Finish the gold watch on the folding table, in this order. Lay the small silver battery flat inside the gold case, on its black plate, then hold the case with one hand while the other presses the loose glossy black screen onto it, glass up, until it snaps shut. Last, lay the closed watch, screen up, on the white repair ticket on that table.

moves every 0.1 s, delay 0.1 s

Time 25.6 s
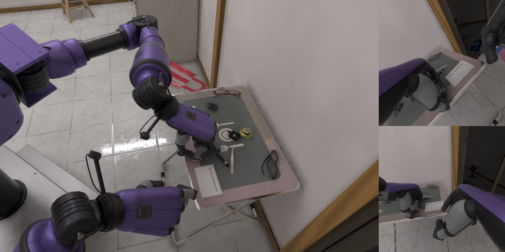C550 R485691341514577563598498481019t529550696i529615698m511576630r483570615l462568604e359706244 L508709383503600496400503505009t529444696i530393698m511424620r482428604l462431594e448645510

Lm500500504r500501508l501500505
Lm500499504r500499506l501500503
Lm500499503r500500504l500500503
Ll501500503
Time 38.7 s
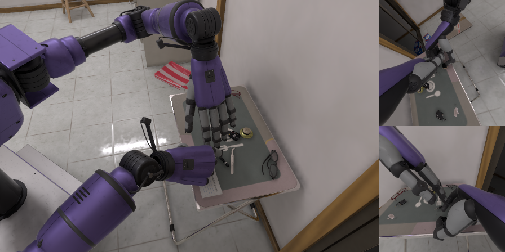C550 R509704385507577564600498492019t529550696i529615698m511576630r483570615l462568604e383654254 L505679421483591538465459584047t602320630i546252674m507241688r470259682l429292656e444638515

Lt476531528i504540530m502678450r510661487l521615517
Lt463530519i502539524m502625401r511645415l530636458
Lt472520509m501540418r501571395l521588416
Lt485510503i499512506r501510440l513524437
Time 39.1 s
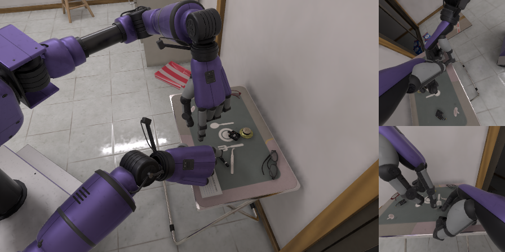C550 R509704385507577564600498492019t529550696i529615698m511576630r483570615l462568604e383654254 L505679421483591539465458583000t580347660i551290703m509418674r482401691l446382680e445638514

Lt495505502m500500488r501499484l504500480
Lm500498491r501499496l502499497
R499500501 L499500500t500502500m500498494l501499497
R498502501 L499502499t499501499
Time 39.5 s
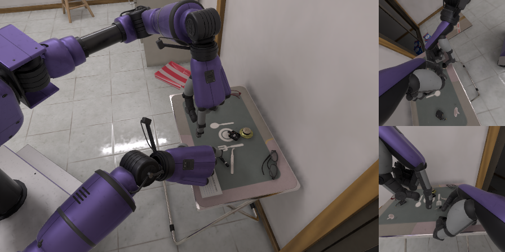C550 R509704385507577564600498492019t529550696i529615698m511576630r483570615l462568604e383654254 L505679421484591538465458584000t558362666i550308713m509431616r482435605l462436602e444638515

R498504501 L498506497t500501499r500500499l500500497
R499506500 L498508496l500499497
R499507500 L498508495l500499497
R499507501 L498507494
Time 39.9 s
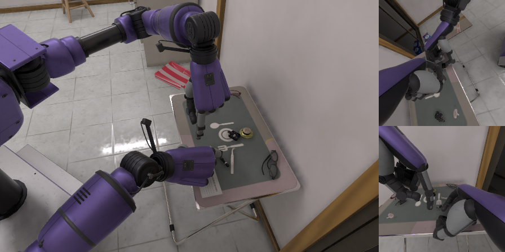C550 R509706385507577564600498492019t529550696i529615698m511576630r483570615l462568604e382655254 L505681420483591538465458584000t557363665i550308713m509430612r483434603l462435598e444638514

R498506501 L498506493
R498504500 L498506492
R499502500 L498506492
R499501500 L498506492
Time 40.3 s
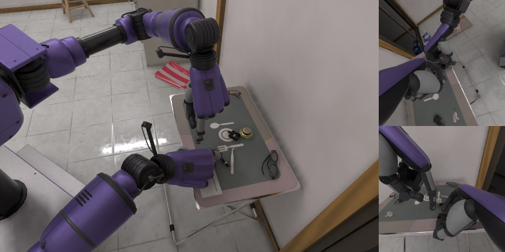C550 R508709385507577564600498492019t529550696i529615698m511576630r483570615l462568604e382658254 L505685417483591539465458584000t557364665i550308713m509430612r483434603l461435596e445639513

L499506492
L499506492
Rt500505500i501494500 L498506492
L498506492
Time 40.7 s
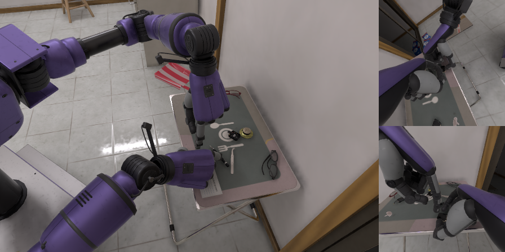C550 R508710385507577564600498492019t529550696i529615698m511576630r483570615l462568604e382658254 L504688413483591539465458584000t557364665i550308713m509430612r483434603l461435596e447640512

Ri501494500 L498505493
R499499501t500502500i500494500 L499505495
Rt500502500i500494500 L499505497
Rt500502500i500494500 L499505499
